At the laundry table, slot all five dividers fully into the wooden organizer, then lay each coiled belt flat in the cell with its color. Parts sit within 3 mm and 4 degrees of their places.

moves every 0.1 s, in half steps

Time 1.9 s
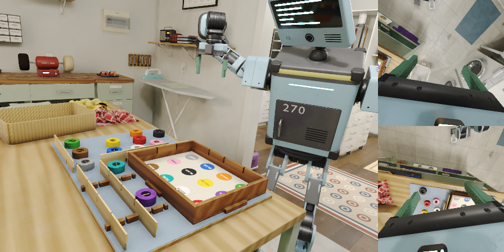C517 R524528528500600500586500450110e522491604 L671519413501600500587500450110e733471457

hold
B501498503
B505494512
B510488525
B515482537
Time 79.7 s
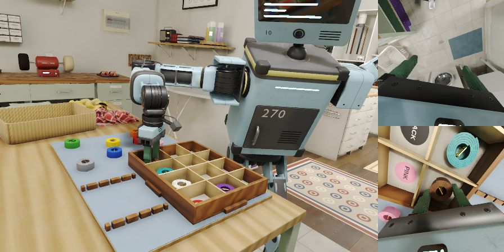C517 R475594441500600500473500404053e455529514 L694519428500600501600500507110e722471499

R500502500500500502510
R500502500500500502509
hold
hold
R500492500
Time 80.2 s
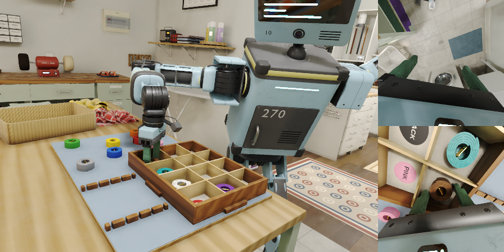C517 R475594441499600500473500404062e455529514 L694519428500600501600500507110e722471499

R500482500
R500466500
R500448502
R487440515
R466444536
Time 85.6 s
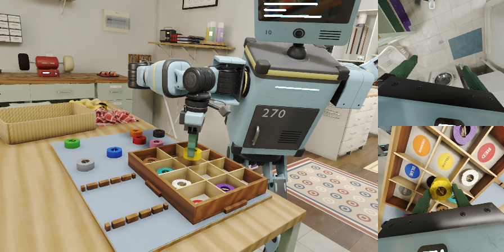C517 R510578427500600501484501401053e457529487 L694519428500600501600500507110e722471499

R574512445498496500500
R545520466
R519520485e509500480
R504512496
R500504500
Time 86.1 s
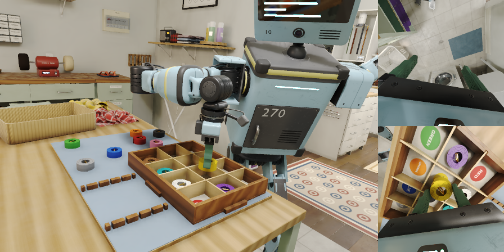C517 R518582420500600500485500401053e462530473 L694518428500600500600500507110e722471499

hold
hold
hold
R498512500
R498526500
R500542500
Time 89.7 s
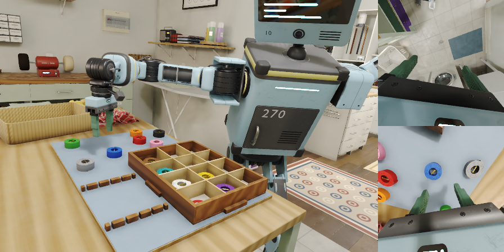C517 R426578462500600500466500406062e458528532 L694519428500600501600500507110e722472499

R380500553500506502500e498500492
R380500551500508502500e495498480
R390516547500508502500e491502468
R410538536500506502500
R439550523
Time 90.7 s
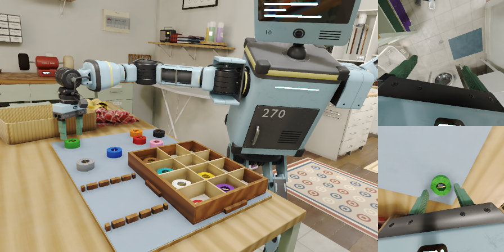C517 R395590476499600501461500408062e456529524 L694519428500600501600500507110e722471499

hold
R500500498
hold
R500506500500500500504
R500516500
R500522500
R500524498
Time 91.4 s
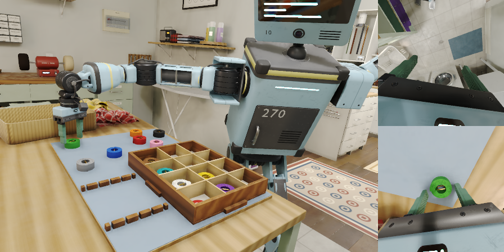C517 R395593476499600501461500408066e456529523 L694519428500600501600500507110e722471499

R500520500
hold
R500502500
hold
hold
R500500500500500500460
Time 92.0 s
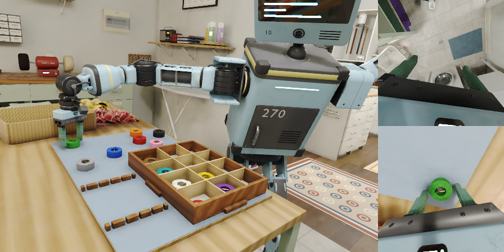C517 R395595476499600501461500408064e456530523 L694519428500600501600500507110e722471499

R500500500500500500460
R500498500500500500460
R500500500500500500490
R500494500500500500490
R500486500500500500490
R500472500e498502500
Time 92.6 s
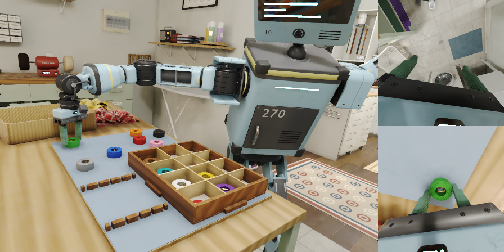C517 R395594476499600501461500408053e456529523 L694519428500600501600500507110e722471499

R500458502e500500504
R510444498e503494512
R526434491
R553444480500498500500
R589468466502494498500
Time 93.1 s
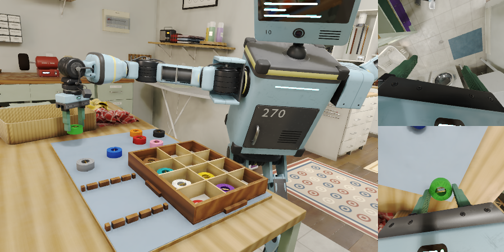C517 R401579474498600500461500408053e457527528 L694519428500600501600500507110e722471499

R612486457502494498500e509500534
R622496453500494498500e509506530
R622498453500494498500e505504514
R622500453500494498500e500502500
R624500450500494498500e498502494
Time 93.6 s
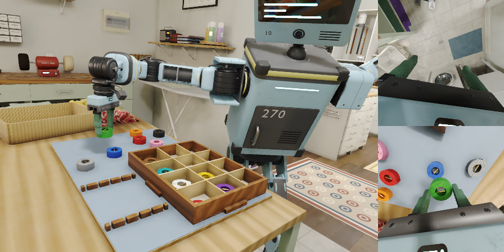C517 R434577461499600501467500406053e459528533 L694519428500600501600500507110e721472499

R624500450500494498500e493502478
R624502450500494498500e491502466
R622500451500494498500e488502454
R622500451500494498500e487502441
R622500451500494498500e487502431
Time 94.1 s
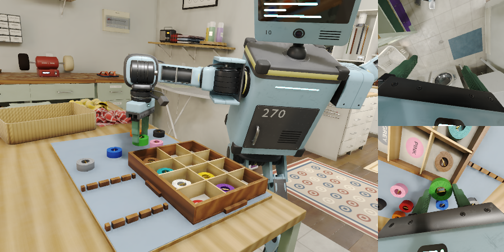C517 R464577449499600501472500404053e456528523 L694518428500600501600500507110e721471499

R624502450500494500500e490502414
R622498451498494500500
R622500453500494498500
R620498451500494498500
R620500451500494500500
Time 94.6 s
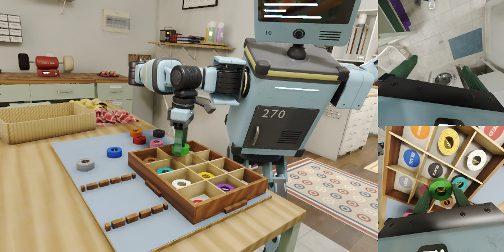C517 R501577434500600500478500403053e456529495 L694518428500600501600500507110e721471499

R620500451500494500500
R622498451500494498500e542502374
R622498451498494498500e559496375
R616500455498494500500e563498387
R606506459500494500500e570502399
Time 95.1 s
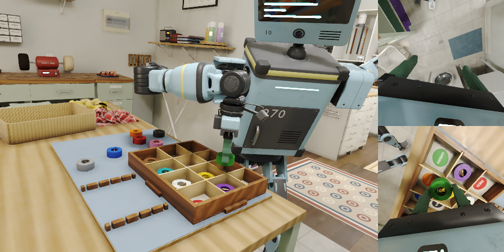C517 R534578421500600500483500401053e469529461 L694518428500600500600500507110e721471499

R581514466
R547518480498498498500
R520518491498498498500
R506514498
hold
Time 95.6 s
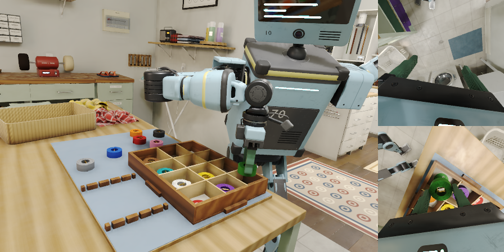C517 R547581416500600500486500401053e478531450 L694519428500600501600500507110e721472499

hold
hold
hold
R498512502
R498526502
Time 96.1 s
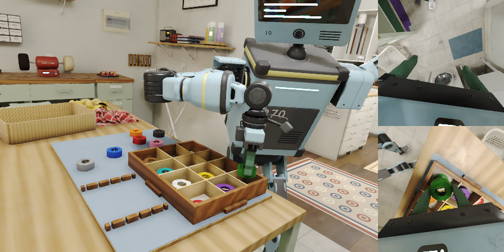C517 R547584416501600500486500401053e478532450 L694519428500600501600500507110e722472499

R498542500
R500552498
R500546500
R500530500
R500514500
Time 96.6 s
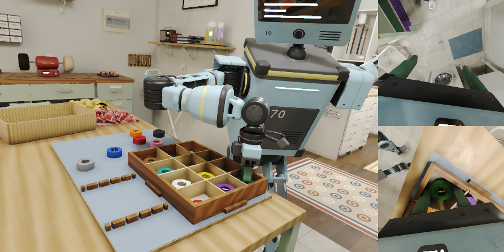C517 R547594416501600500486500401053e478537451 L694519428500600501600500507110e722472499

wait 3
R500500500
R500500500500500500510
R500500500500500500504
hold
hold
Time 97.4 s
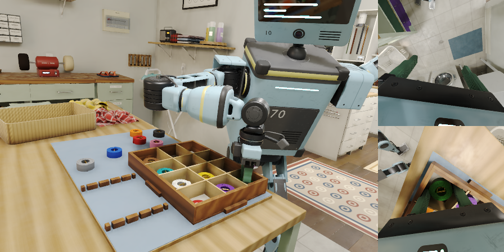C517 R547595416501600500486500401057e478537451 L694519428500600501600500507110e722472499

R500498500
R500488500
R500472500
R500450500
R500434500e500468498
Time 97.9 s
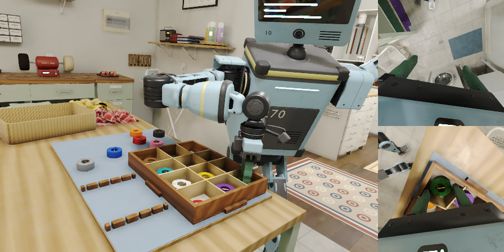C517 R547588416501600500486500401057e477535451 L694519428500600501600500507110e722472499

R500440502e504468496
R500456502
R500476500
hold
hold
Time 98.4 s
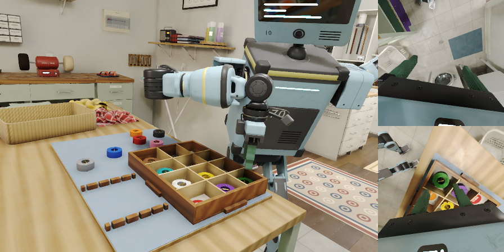C517 R547578416501600500486500401057e478530450 L694519428500600501600500507110e722472499

hold
B499501495
B496504481
B492509464
B488512450
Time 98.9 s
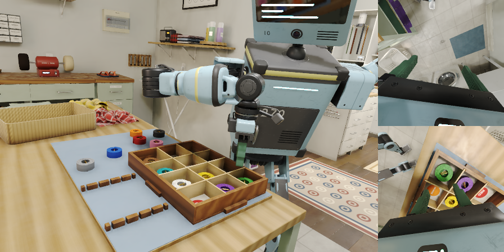C517 R541578423501600500478500402057e475530459 L689519423501600501600499499110e722472494

B487514442
B487514443
B489511453
B493507468
B497503486
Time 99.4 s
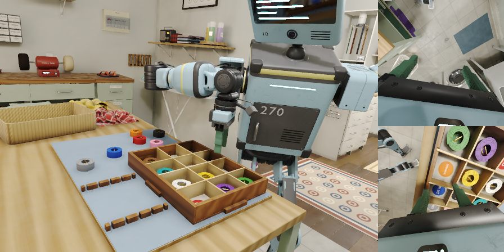C517 R530578441501600500462500408057e471530490 L676518416501600500598500482110e720471478

hold
hold
hold
hold
R487500513500500500508
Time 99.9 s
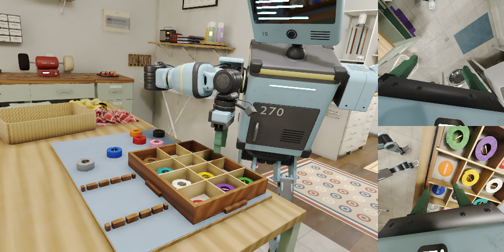C517 R530578441501600500462500407058e471530490 L676519416500600500598500482110e720471478

R467500529500498500500
R438502553500496500500
R415502572500494500500
R404502584500494500500
R400502591500494500500
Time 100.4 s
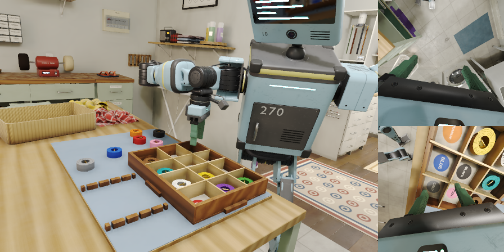C517 R512579456500600499466500406065e462530515 L676519416500600501598500482110e720472478

R398500591502494500500
R398500589502494500500
R398502589500494500500
R400506589500494500500e528496633
R413526576
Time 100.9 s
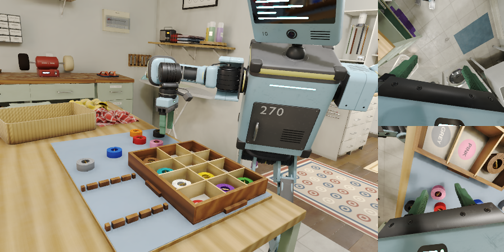C517 R481579483501600499471499404065e464528556 L676518416500600500598500482110e720471478

R432546557500496502500
R459550534
R485540513
R496526502
R500512500
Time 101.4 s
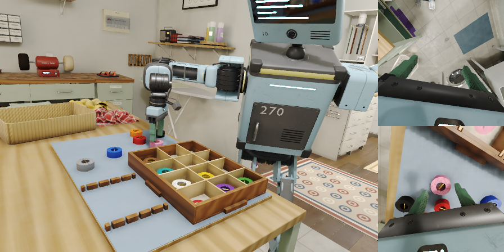C517 R473590489499600500473499404065e468527566 L676519416500600501598500482110e720471478

hold
hold
hold
R500508498
R500520498502500500500
R500524500
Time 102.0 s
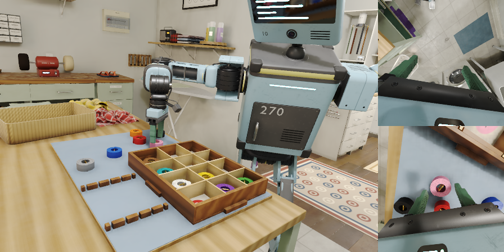C517 R474592489499600500473500404065e468527565 L676519416500600500598500482110e720471478

R500522500
R500514500
hold
hold
hold
R500500500500500500460
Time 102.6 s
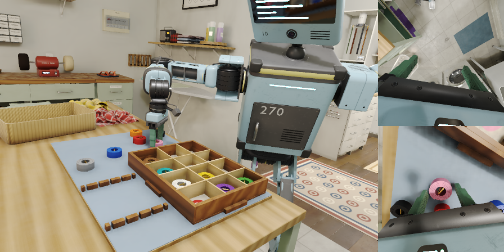C517 R474595489499600500473500404065e467527564 L676519416500600500598500482110e720471478

R500500500500500500460
R500500500500500500460
R500500500500500500490
R500494500500500500490
R500486500500500500490
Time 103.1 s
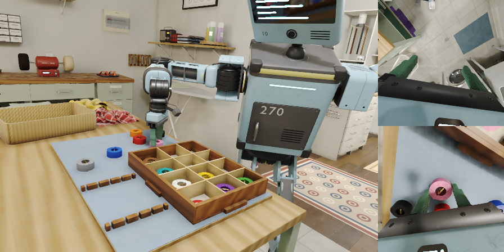C517 R474595489499600500473500404053e467527564 L676519416500600501598500482110e720471478

R500472500
R500456500e502508506
R504442494
R511434483500498500500
R524444459500494500500
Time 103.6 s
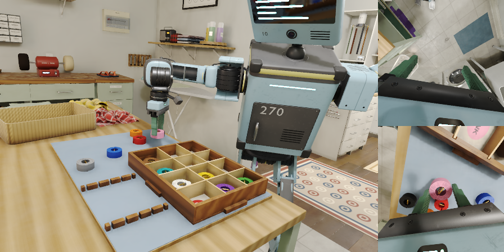C517 R475582487499600500473500404053e467528564 L676519416500600500598500482110e720471478

R539464428500492498500
R550482406500490500500
R556494397500490500500
R554502402500490500500
R548508416500490500500
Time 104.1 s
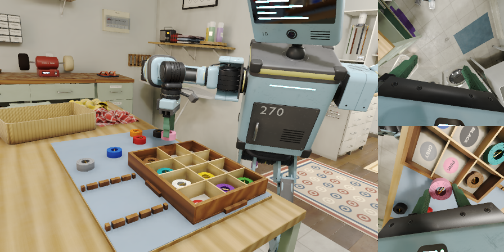C517 R486577466500600500481500402053e461529535 L676519416501600501598500482110e720471478

R535512436498492500500
R520518463
R509518486
R502512498500500500500
R500506500
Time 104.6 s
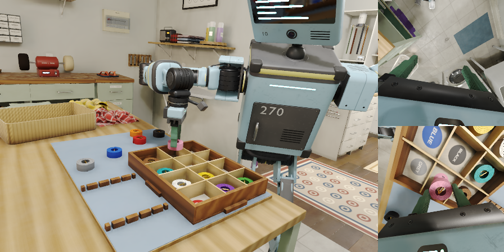C517 R493581454500600500486500401053e461531523 L676519416501600500598500482110e720471478

hold
hold
hold
R498512500
R498526500
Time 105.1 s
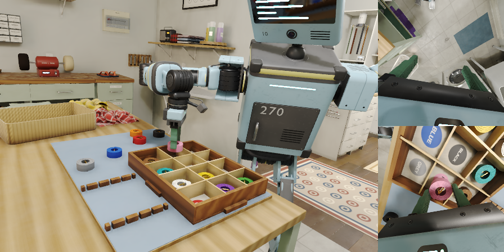C517 R493583454500600500486500401053e461531523 L676519416500600500598500482110e720471478

R500542502
R500550500
R500544500
R500530500
R500514500
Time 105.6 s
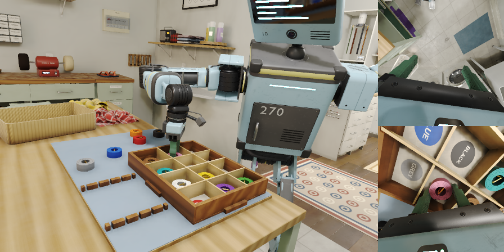C517 R493594454500600500486500401053e461533524 L676519416500600501598500482110e720471478

R500504500
hold
hold
R500500500500500500510
R500500500500500500509
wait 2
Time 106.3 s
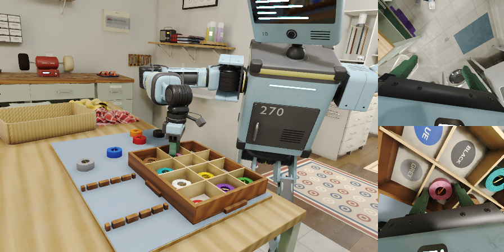C517 R493594454500600500486500401062e461533524 L676519416500600500598500482110e720471478

R500494500
R500482500
R500464500
R500448500
R484442503
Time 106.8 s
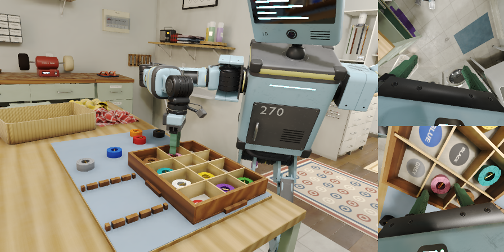C517 R493585454500600500486500401062e461532524 L676519416500600500598500482110e720471478

R456448508
R424464511
R399486515
R385498517
R381500517
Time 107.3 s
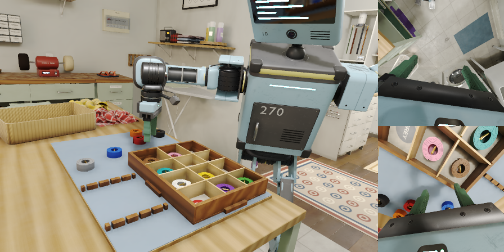C517 R468579458500600500486500401062e461530533 L676519416500600500598500482110e720471478

R381502517500500500500
R383502515
R397518515
R420542512
R448550506
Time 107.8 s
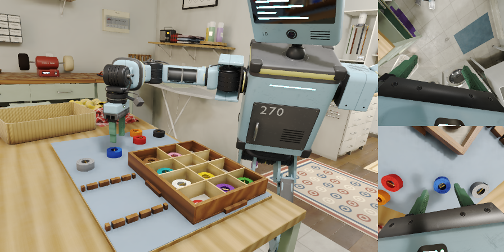C517 R441585462500600501486501401062e461530536 L676519416500600500598500482110e720471478

R476542501
R494528498
R500516500
R502506500
hold
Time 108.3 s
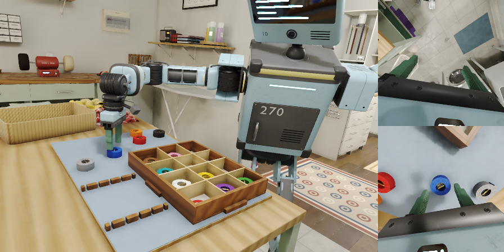C517 R439590462500600500486500401062e461531535 L676519416500600500598500482110e720471478

hold
R500510500500500500504
R500522500
R500526500
R500522500
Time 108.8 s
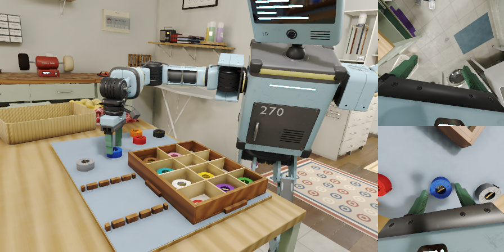C517 R439594462500600501486500401066e461531535 L676519416500600501598500482110e720471478

R500514500
hold
hold
hold
R500500500500500500460
R500500500500500500460
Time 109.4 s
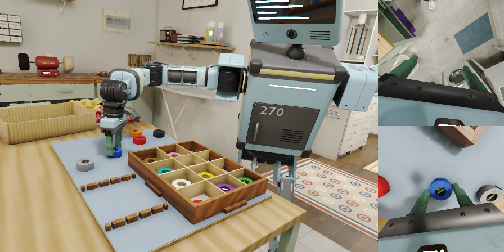C517 R439596462499600500486500401060e461531535 L676519416500600500598500482110e720471478

R500500500500500500460
R500500500500500500490
R500494500500500500490
R500484500500500500490
R500470500
